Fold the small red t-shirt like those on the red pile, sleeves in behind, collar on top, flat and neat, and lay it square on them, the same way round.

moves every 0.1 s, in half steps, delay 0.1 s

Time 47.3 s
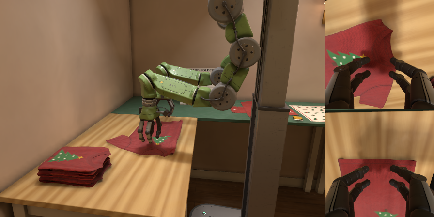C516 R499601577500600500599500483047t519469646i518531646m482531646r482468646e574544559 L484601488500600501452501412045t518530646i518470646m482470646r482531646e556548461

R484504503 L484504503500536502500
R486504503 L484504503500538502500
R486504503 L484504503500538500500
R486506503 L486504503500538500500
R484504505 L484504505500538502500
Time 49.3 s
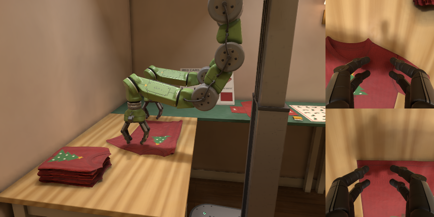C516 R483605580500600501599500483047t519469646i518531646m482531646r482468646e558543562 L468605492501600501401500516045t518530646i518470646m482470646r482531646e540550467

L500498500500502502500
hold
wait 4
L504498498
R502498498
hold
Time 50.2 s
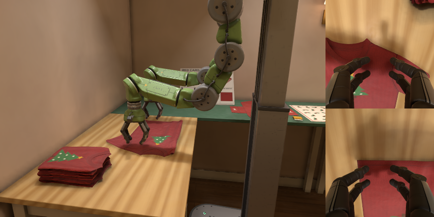C516 R483605580500600501599500483047t519469646i518531646m482531646r482468646e558543562 L468605492500600500401500517045t518530646i518470646m482470646r482531646e541550467

hold
R502498500
Re498490502 Le498488500
R502504500 L500504500
R502510500 L502508498
R504516500 L502514498
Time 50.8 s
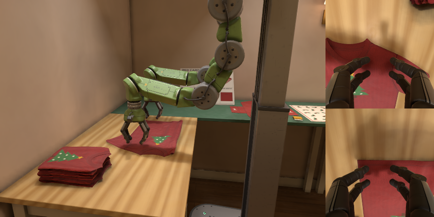C516 R483605580500600500599500483047t519469646i518531646m482531646r482468646e558542562 L468605492500600500401500517045t518530646i518470646m482470646r482531646e541548467

R502514500 L502516498
R502516500 L502516500
R502516498 L502514500
R502514500 L502514498
R502510500 L502512498
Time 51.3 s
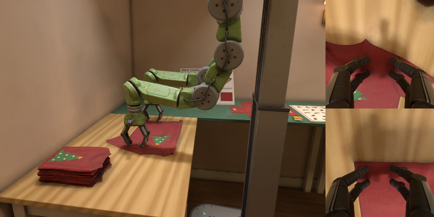C516 R483610580500600500599500483047t519469646i518531646m482531646r482468646e558543562 L468610492500600500401500517045t518530646i518470646m482470646r482531646e541549467

R502508500 L502508500
R502508498 L502506500
R502506498 L502506498
R502504500 L500504498
R502504500 L500504500
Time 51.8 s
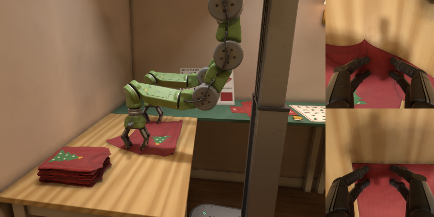C516 R483612580500600501599500483047t519469646i518531646m482531646r482468646e558544562 L468612492500600500401500517045t518530646i518470646m482469646r482531646e541549467

L502504500i500499500
Ri500499501r500501501
Rm500500501 Li500499501
Lm500500501
R502504500 Li500499501
Rt500503500i500497500m500497500r500503500 Lt500498501i500502501m500502501r500498501
Rt500505500i500494500m500494500r500506500 Lt500496500i500505500m500505500r500496500
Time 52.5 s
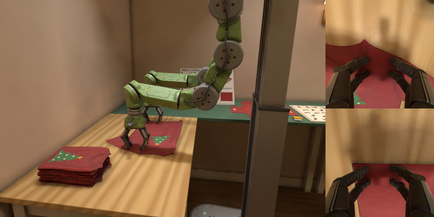C516 R483612580500600500599500483046t519469646i518531647m482531647r482469647e558543562 L468613492500600500401500517045t518530647i518470646m482469647r482531646e541549467

Lt500495500r500495500
Rt500505500i500494500m500495500r500506500 Lt500494500i500505500m500506500r500495500
Rt500505500i500494500m500495500r500506500 Lt500495500i500505500m500505500r500495500
Rm500495500r500505500 Lt500495500i500505500m500505500r500495500
Rt500505500i500495500m500495500r500505500 L502506498t500495500i500505500m500505500r500495500
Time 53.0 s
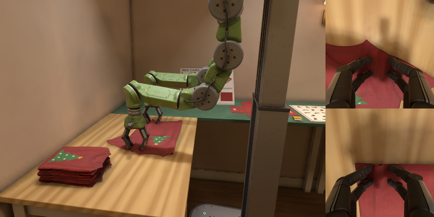C516 R483612580500600500599500483032t519476646i518525647m482525647r482476647e558543562 L468613492500600500401500517032t518523647i518475646m482475647r482525647e541549467

Rt500504500i500495500m500495500r500505500 Lt500495500i500504500m500505500r500495500
Rt500504500i500495500m500495500r500505500 Lt500495500i500504500m500505500r500495500
Rt500504500i500495500m500495500r500505500 Lt500495500i500504500m500505500r500495500
Rt500504500i500495500m500495500r500505500 Lt500495500i500504500m500505500r500495500
Rt500504500i500495500m500495500r500505500 Lt500495500i500504500m500505500r500496500
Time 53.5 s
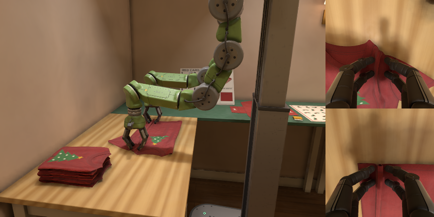C516 R483612580500600500599500483020t519482646i518518646m482519647r482482647e558544562 L468613492500600501401499517020t518516647i518481646m482481646r482518646e541549467

Rt500504500i500495500m500495500r500505500 Lt500495500i500504500m500505500r500495500
Rt500504500i500495500m500495500r500505500 Lt500495500m500505500r500496500
Rt500504500i500495500m500495500r500505500 Lt500495500i500504500m500504500r500496500
Rt500505500i500495500m500495500r500505500 Lt500495500m500505500r500496500
Rt500505500i500495500m500495500r500505500 Lt500495500i500504500r500496500
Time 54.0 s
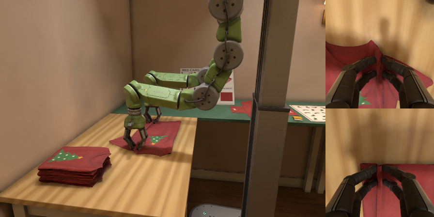C516 R483612580500600500599500483008t519488646i518512647m482513647r482488647e558544562 L468613492499600500401499517008t518509647i518485646m482486646r482512646e541549467

Rt500505500i500495500m500495500r500506500 Lt500495500i500504500m500505500r500496500
Rt500505500i500494500m500494500r500506500 Lt500495500i500504500m500505500r500495500
Rt500506499i500494499m500494499r500506499 Lt500499500i500505500m500506500r500495500
Rt500506499i500498499m500493499r500507499 Li500506500m500506500r500494500
Rt500502499m500497499r500508499 Lm500507499r500494499
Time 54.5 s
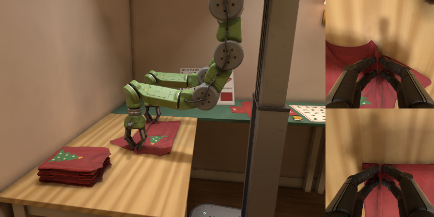C516 R483612580500600500599500483002t519492647i518510648m482510648r482492648e558543562 L468612492499600500401499517004t518506647i518487647m482489648r482509647e541549467

Rt500507497i500489496m500490496r500510496 Li500507499m500502499r500493499
Rt500516491i500474487m500475487r500524486 Li500508499r500495499
Rt500525485i500462477m500463476r500535475 Lt500489495i500516493m500517492r500484492
Rt500528483i500460473m500460473r500538472 Lt500479488i500529483m500531482r500471482
Rm500460473 Lt500471482i500538473m500541472r500462472
Li500538474m500541473
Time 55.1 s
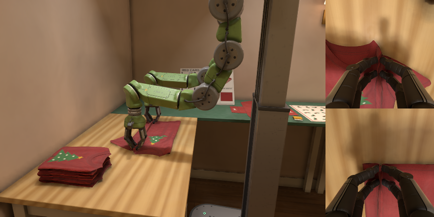C516 R483612580500600500599500483000t519494647i518510647m482510647r482493647e558544562 L468612492500600500401499517001t518507647i518490647m482489647r482506647e541549467

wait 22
L504504500
R504502500 L506502498
R508498499 L508498499
R510494499 L510494499
R514486497 L514488497
R516480497 L516482495
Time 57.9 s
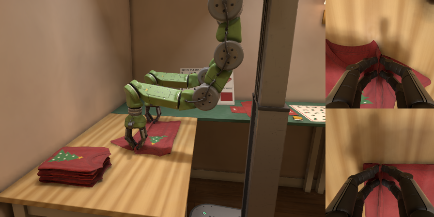C516 R484612580500600501599500483000t519494647i518510647m482510647r482493647e559544562 L469612492500600500401500517000t518506647i518490647m482490647r482506647e542550466

R518476497 L516476497
R518474497 L518474497
R520472495 L520470495
R522468496 L524470496
R524468496 L524468496
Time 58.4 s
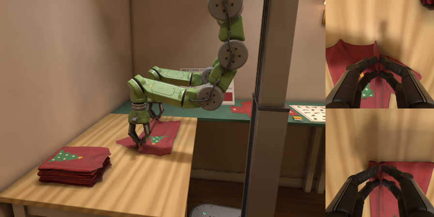C516 R488605579500600501599500483000t519494647i518510647m482510647r482493647e564543561 L473606491500600501401499517000t518506647i518490647m482490647r482506647e546549465

R526468496 L524466496
R526468496 L526468494
R526468496 L526468494
R526470494 L526468496
R526470494 L526470496
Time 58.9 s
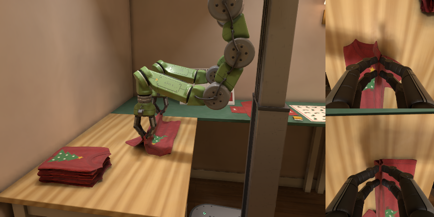C516 R495597578500600501599500483000t519494647i518510647m482510647r482493647e570542560 L480597490499600500401499517000t518506647i518490647m482490647r482506647e551548463

R526470494 L528470494
R528470496 L528472494
R528470496 L528472494
R528470494 L528472494
R530472494 L528472494
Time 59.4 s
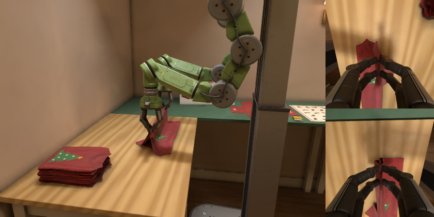C516 R502589577500600501599500483000t519494647i518510647m482510647r482493647e576540558 L487589489499600501401499517000t518506647i518490647m482490647r482506647e557545461

R530472494 L530472494
R532474494 L532472494
R532474494 L532474494
R532474494e512494497 L530474494e523476490
R530474494e508504499 L530474494e525470488
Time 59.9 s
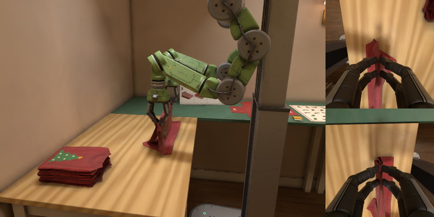C516 R510581575500600501599500483000t519494647i518510647m482510647r482493647e583537557 L495581487499600501401499517000t518506647i518490647m482490647r482506647e563542458

R530476494 L532476494
R532478494 L532478494
R530478494 L530478494
R526480494 L526480494
R522484496 L523484494
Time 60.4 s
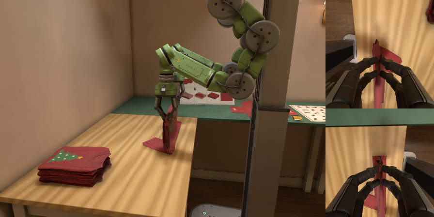C516 R518575574500600501599500483000t519494647i518510647m482510647r482493647e589536555 L503575486499600501401499517000t518506647i518490647m482490647r482506647e570536455

R518486497 L518486495
R516488497 L514488497
R512492499 L512492499
R508494499 L510494499
R506496498
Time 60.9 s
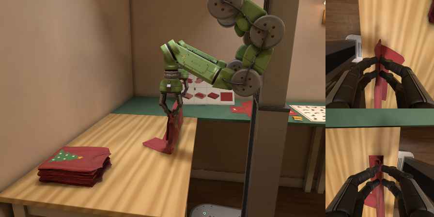C516 R523571573500600501599500483000t519494647i518510647m482510647r482493647e593533554 L508571485500600500401500517000t518506647i518490647m482490647r482506647e574533453

L502498500
hold
hold
hold
hold
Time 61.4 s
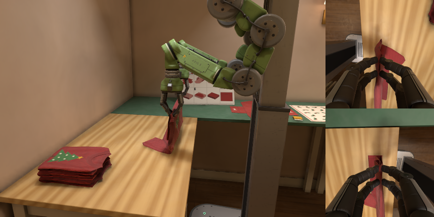C516 R524571573500600501599500483000t519494647i518510647m482510647r482493647e594533554 L508571485500600500401500517000t518506647i518490647m482490647r482506647e574533452

hold
hold
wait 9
R500500500
R498502500 L498500500
R498504502 L496502500
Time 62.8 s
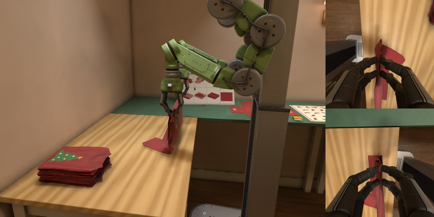C516 R524571573500600501599500483000t519494647i518510647m482510647r482493647e594533554 L508571485500600500401500517000t518506647i518490647m482490647r482506647e574533452

R496504502 L496504500
R494504502 L494506502
R492506501 L490506501
R490508501 L488508501
R486510503 L488510503
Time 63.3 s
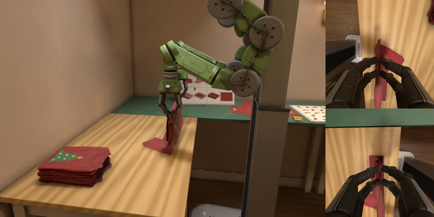C516 R522572573500600500599500483000t519494647i518510647m482510647r482493647e592534554 L506572485500600500401500517000t518506647i518490647m482490647r482506647e572534453

R484514503 L486514503
R484518503 L484518503
R482520503498500498500 L482520503500500498500
R482522505498500496500 L480522505498500496500
R480522505498500496500 L478522504498500496500
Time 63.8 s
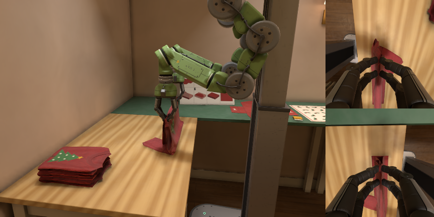C516 R517578574502600500599498483000t519494647i518510647m482510647r482493647e587537556 L501578486502600500401502517000t518506647i518490647m482490647r482506647e567537456

R478522504498500494500 L478522504498500494500
R478522502498500494500 L480522505499500492500
R478522502501500492500 L478522502499500492500
R480522505499500492500 L478522502499500492500
R480522505499500490500 L480522505499500490500
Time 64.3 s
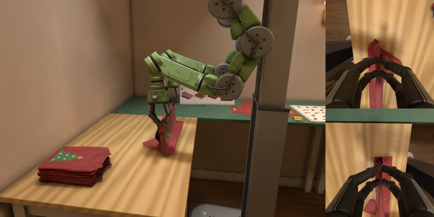C516 R511584575509600499598491483000t519494647i518510647m482510647r482493647e580538557 L496584487508600499402509517000t518506647i518490647m482490647r482506647e561538459

R480522505499500490500 L480522505499500490500
R480522503499500490500 L478522502499500490500
R480522503497500490500 L478522502499500490500
R478522502497500490500 L480522505497500490500
R480522505499500488500 L480522505497500488500r500463473
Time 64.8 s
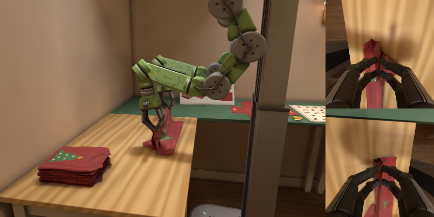C516 R505591576520598496597480484000t519494647i518510647m482510647r482493647e567538561 L489591488520598497404520517000t518506647i518490647m482490647r482506647e548538464

R480522505499500488500 L480522503499500488500
R480522505499500490500 L478522502499500490500
R480522503499500492500 L478522504499500492500
R480522503499500492500 L480522505499500492500
R480522505499500492500 L482522503499500492500
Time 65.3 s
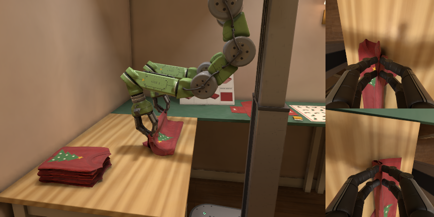C516 R500597577529595495594470484000t519494647i518510647m482510647r482494647e557537563 L484596489529596495406530517000t518506647i518490647m482490647r482506647e539538467

R480522505499500492500 L480522503499500492500
R480522503498500494500 L480522505498500494500
R480522503498500496500 L480522505498500496500
R480520503500500496500 L480522503500500496500
R482520505 L480522503
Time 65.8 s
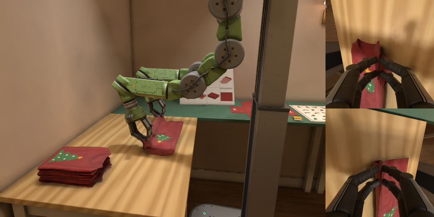C516 R493603578537593494592463484000t519494647i518510647m482510647r482494647e545536565 L477604490537593494409537516000t518506646i518490647m482490647r482506647e528539470

R482522505500500500500 L480520503500500500500
R482520503 L482518503
R484516503 L484518503
R486514501 L486514503
R490512501 L488510503
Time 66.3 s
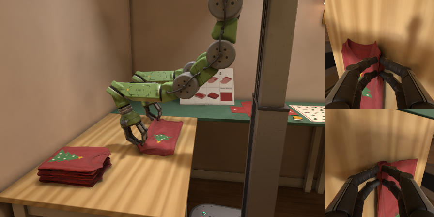C516 R488608579537593494591462485000t519494647i518510647m482510647r482494647e540536566 L472609491537593494409538516000t518506646i518490647m482490647r482506647e523539472

R490506501 L490506501
R492504503 L492506501
R494502502 L494502502
R496502502 L496502500
Re488486503 L496502500
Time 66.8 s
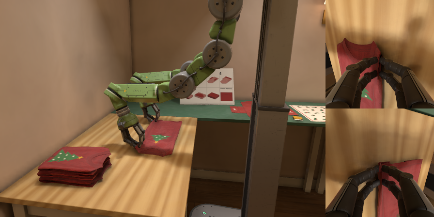C516 R485610580537593494591463485000t519494647i518510647m482510647r482494647e536535567 L470610492537593494409537516000t518506646i518490647m482490647r482506647e520539473

R500500500
hold
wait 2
Rt500522487i500465478m500465478r500533478 L502498500t500478486i500533478m500536477r500468478
R500496500t500501496i500488492m500488492r500509492 L502496500t500499496i500511492m500512492r500492493
R500494500t500477500i500518499m500518499r500479499 L500494500t500523500i500482499m500483499r500522500
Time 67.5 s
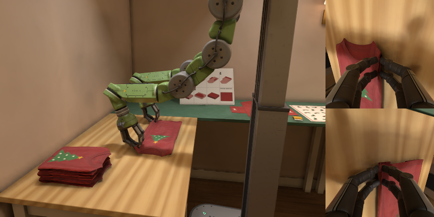C516 R485611580537593494592463484000t519494647i518510647m482510647r482494647e536534567 L469611492537593494409537516000t518506646i518489647m482489647r482506647e519539473

R500494500500500502500t500468500i500529499m500529499r500468500 Lt500527501i500471500m500471499r500533500
R502496498t500467500i500535500m500534500r500464500 L500496500500500502500t500534501i500466501m500466500r500537500
R502496498t500483499i500521500m500521500r500478500 L502496498t500519500i500479500m500479500r500522500
R502494500t500492500i500508500m500507500r500492500 L502494500500500502500t500509500i500493500m500493500r500507500
R502496500500500502500i500500501 L500496500t500504500r500501500
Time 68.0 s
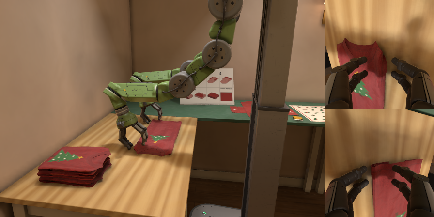C516 R485610580536593494592464484061t519462646i518539646m482539646r482461646e536534567 L469610492536593494408536516061t518537646i518461646m482461646r482539646e519539473

R500496500 L500496500r500499500
R500496500t500501500i500499500r500501500 L500496498500500502500t500499500i500501500r500499500
R500494500502500502500t500502500 L502496498
L502494500
R502496500 L502494500502500502500
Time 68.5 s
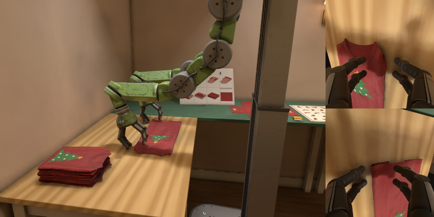C516 R484609580535594494592465484063t519460646i518539647m482539647r482460647e537535567 L468609492535594494408535516064t518540646i518460647m482461646r482539646e520539473

R502494500500500502500 L502494500
R500488500 L500490500500500502500
R500482500500500504500 L498482500500500504500
R500478500501500508500 L500478500501500508500
R502478498503500510500 L502476500503500510500
